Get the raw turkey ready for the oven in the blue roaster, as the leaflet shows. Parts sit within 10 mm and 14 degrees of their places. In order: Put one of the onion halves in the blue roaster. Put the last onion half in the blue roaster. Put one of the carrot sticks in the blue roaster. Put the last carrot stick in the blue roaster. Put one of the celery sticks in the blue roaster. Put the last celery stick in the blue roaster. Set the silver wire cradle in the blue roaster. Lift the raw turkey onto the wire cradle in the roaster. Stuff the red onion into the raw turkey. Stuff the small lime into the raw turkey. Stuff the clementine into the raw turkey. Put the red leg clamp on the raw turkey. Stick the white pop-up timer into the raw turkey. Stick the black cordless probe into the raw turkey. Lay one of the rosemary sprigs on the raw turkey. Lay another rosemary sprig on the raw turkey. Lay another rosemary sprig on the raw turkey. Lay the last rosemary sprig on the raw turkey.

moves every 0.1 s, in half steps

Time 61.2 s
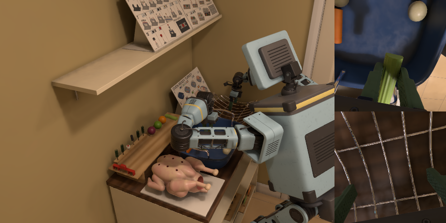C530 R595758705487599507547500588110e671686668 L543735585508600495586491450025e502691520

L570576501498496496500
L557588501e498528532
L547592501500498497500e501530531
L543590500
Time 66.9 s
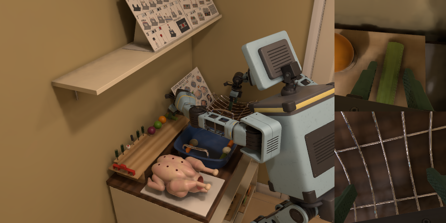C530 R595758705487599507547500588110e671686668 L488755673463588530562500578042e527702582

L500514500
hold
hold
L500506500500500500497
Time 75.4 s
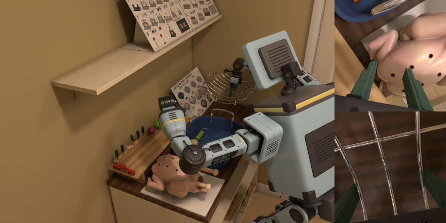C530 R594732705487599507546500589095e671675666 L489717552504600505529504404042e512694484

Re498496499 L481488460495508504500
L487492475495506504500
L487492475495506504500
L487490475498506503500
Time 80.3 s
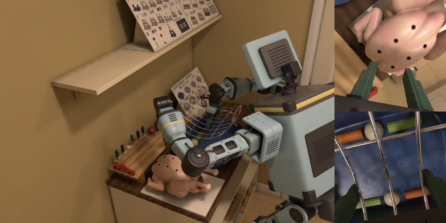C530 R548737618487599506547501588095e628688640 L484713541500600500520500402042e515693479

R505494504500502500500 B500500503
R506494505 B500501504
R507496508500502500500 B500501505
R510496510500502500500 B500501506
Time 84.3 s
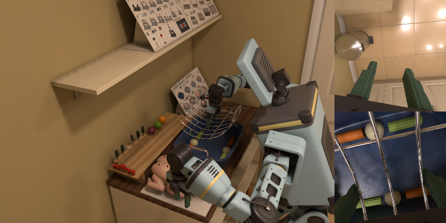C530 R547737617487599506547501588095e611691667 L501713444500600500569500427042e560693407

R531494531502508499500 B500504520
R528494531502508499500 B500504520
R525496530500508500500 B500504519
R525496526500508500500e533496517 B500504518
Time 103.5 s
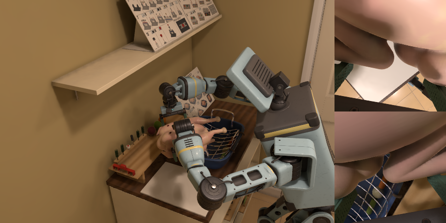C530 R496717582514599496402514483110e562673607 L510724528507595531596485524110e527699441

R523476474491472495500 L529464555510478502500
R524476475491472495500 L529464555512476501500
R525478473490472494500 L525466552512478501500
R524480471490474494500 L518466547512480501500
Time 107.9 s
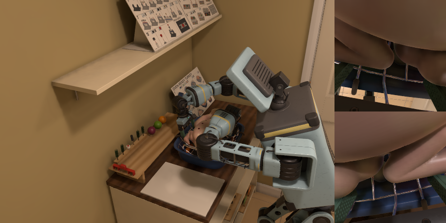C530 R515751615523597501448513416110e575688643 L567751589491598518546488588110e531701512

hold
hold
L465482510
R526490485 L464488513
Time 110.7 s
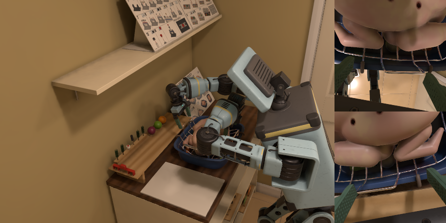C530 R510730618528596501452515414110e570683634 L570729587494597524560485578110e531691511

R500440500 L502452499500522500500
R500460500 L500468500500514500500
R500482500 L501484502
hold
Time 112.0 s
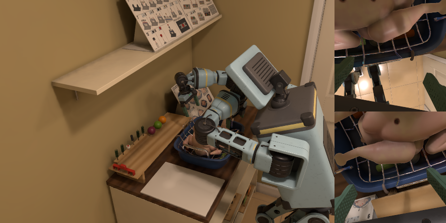C530 R525724637528596497440515422110e584678641 L580723597499597524577485562110e530688525

B500497435
B500496429
B501496424
B501496421
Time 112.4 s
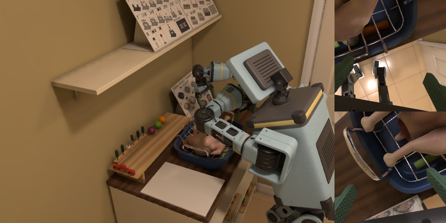C530 R551723660527596491424515437110e609678651 L596723609504597524588485544110e532688549

B501496420
B501496420
L501498498 B500496421
B500496423
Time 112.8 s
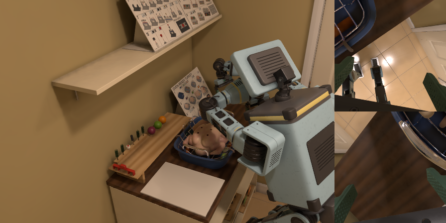C530 R585724678524596485411515456110e639678655 L617723618510597522596485522110e540688575

B501496427
B501497433
B500497440
L498500499 B500497448
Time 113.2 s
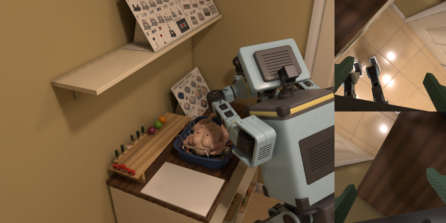C530 R616724687520596481405515474110e665678654 L635723621514597520599485503110e552688595

B501498457
B501499466
B500499476
B500499487
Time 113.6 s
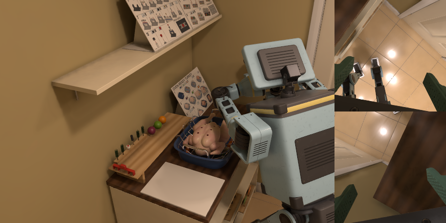C530 R630724689519596479403515483110e679678651 L643723622516597519599485494110e559688604

R500498498
hold
hold
hold
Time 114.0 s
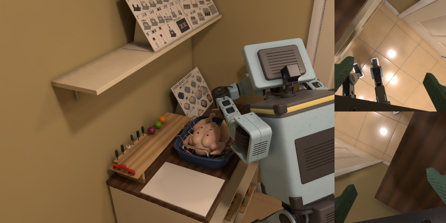C530 R631723689519596479403515484110e680678650 L644723622516597519599485494110e560688605

hold
E501500
E515498
E543493
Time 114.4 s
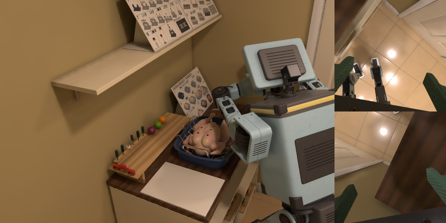C530 R631723689519596479403515484110e680678650 L644723622516597519599485493110e560688605

E578487
E609482
E628479
E632479
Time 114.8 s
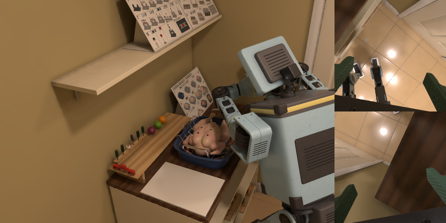C530 R631723689519596479403515484110e680678650 L644723622516597519599485493110e560688605

E619481
E591485
E554491
hold
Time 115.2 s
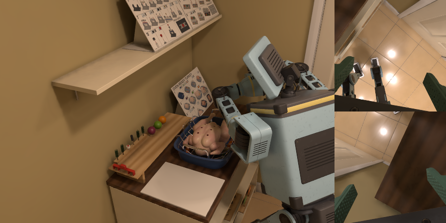C530 R631723689519596479403515484110e680678650 L644723622516597519599485493110e560688605

hold
hold
hold
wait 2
L485502501501502502500
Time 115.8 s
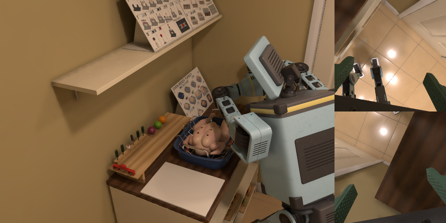C530 R631723689519596479403515484110e680678650 L644723622516597519599485493110e560688605

L467502501499506503496
L442504500498512505500
L422506501499514507493
L404508501499518507500
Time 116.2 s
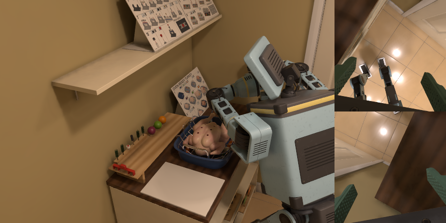C530 R631723689519596479403515484110e680678650 L635724622514597517598488488103e550689603

L394508502497520508496
L387508503498522510500
L387508503498522510497
L387508503498520510500
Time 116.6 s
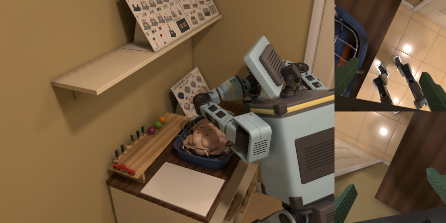C530 R631723689519596479403515484110e680678650 L609725622510599514596494471096e532692594

L387508503498520510496
L387508503499522512500
L387508503499522512496
L388508505498520510500
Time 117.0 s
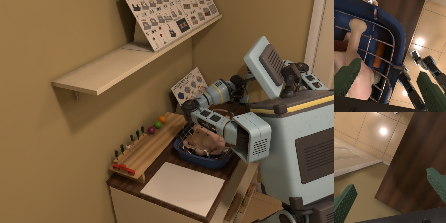C530 R631723689519596479403515484110e680678650 L585727623505599512590501456088e516695582

L388508505498520510497
L387508503500520509500
L387508503501522511496
L387508503499522512500e461498439
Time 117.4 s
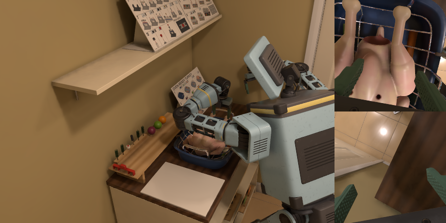C530 R631723689519596479403515484110e680678650 L561729624500599510582506443081e505697569

L388508505498520510497e467496443
L386506505498520510500
L387508503499522512496
L387508503499522512500
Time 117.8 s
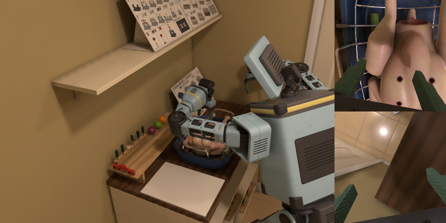C530 R631723689519596479403515484110e680678650 L536730624494599509571511431074e499696557

L387508503498522510496
L386508504498522510500
L388508505501520511497
L388506505501520511500
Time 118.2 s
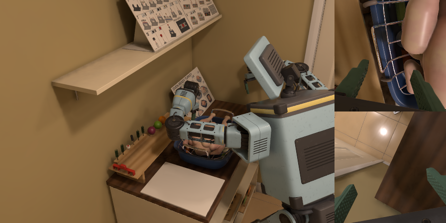C530 R631723689519596479403515484110e680678650 L512732625489599509559514420067e496697548

L388506505499522512496
L387508503499522512500e495492480
L388508505499522512496
L388506505499520512500
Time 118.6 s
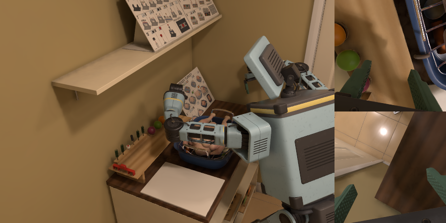C530 R631723689519596479403515484110e680678650 L488734626483598510544517412059e495696544

L390508504499520512500
L397506505500520509500
L412504504500518509496
L435504504499512507500
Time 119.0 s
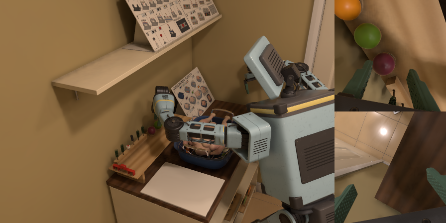C530 R631723689519596479403515484110e680678650 L466735626479597512530518406055e495696545

L460502505500508504500
L482500504
hold
L500500500501500502500
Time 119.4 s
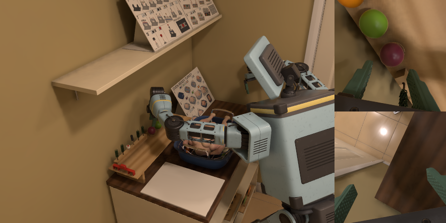C530 R631723689519596479403515484110e680678650 L460735627477597513526519405055e495696547

hold
hold
L498510501
L496524502
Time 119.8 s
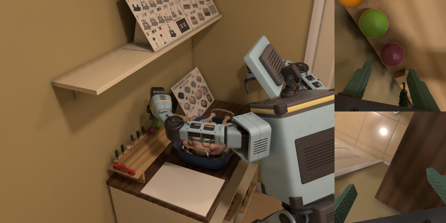C530 R631723689519596479403515484110e680678650 L460736627477596513526519405055e495696547

L493538504
L491546504
L491544504
L491536504
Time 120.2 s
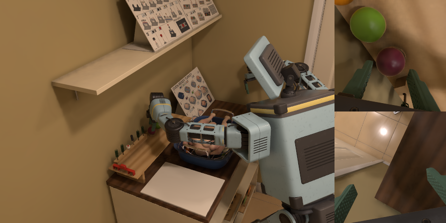C530 R631723689519596479403515484110e680678650 L459745628477596513526519405055e496700547

L496528504
L496520502
L496510502
L498504501
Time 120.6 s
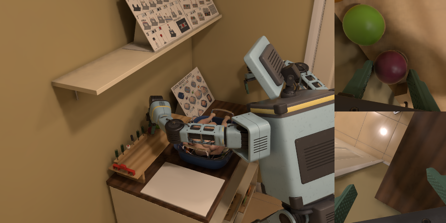C530 R631723689519596479403515484110e680678650 L457749628477596513526519405055e496701548

hold
L502500499500500500497
hold
L500500500
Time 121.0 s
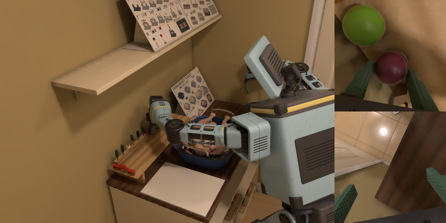C530 R631723689519596479403515484110e680678650 L458749628477596513526519405052e496701548

L500500500500500500497
hold
L500500500500500500497
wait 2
L500498500
L502490499
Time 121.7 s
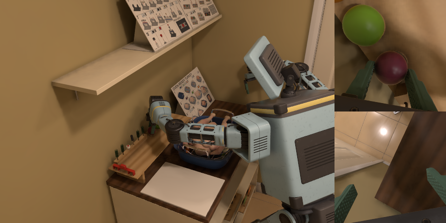C530 R631723689519596479403515484110e680678650 L458749628477596513526519405049e496701548

L505478497
L509462496
L511454495
L511458495
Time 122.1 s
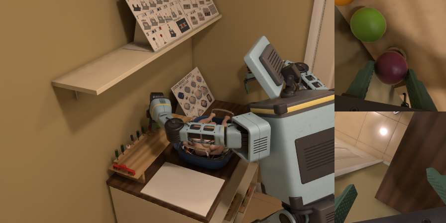C530 R631723689519596479403515484110e680678650 L459742627477596513526519405049e495699547

L507472496
L504486498
hold
hold
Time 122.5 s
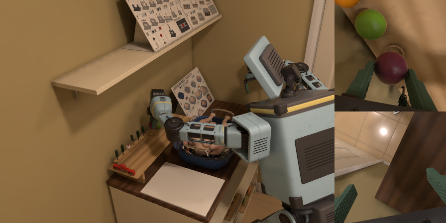C530 R631723689519596479403515484110e679678650 L460739627477596513526519405049e495698546

L507490501
L517476503497502499500
L530458505495506498500
L542446508493510499500
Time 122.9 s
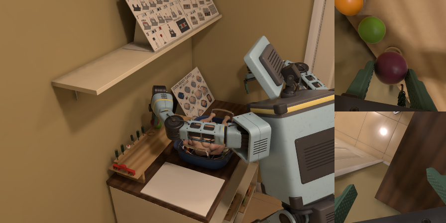C530 R631723689519596479403515484110e679678650 L465732627478597511523516404049e496696547

L562440512490514498500
L579444514487516496500
L590458515484520495500
L598474516482522496500e515478535
